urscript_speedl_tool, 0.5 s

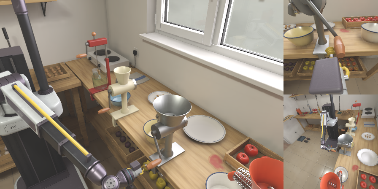R 30 716 580, 83 0 56, 55 -19 -81, 40. Camera 1669, 0 53 85, 100 1 0

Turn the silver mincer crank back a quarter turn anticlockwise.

speedl(in_tool([0.101, 0.131, -0.001, 0.00, 0.00, 0.00]), a=5)
rq_move(0)
